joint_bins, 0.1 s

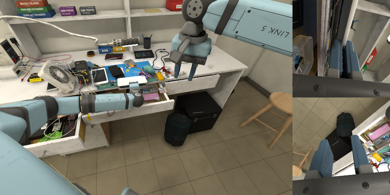R joints 96 1 -83 88 -84 98 -102, 500 125 328, 0 0 -100, -17 98 0, 32. L joints 36 47 -61 92 -28 -81 11, 670 464 35, 72 68 -14, 11 10 99, 4. Torso joints 240. Camera 138 43 555, 62 38 -69, 52 -86 0

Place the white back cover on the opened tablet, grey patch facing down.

128 128 128 128 128 128 128 86 128 128 128 127 128 129 128 0 128
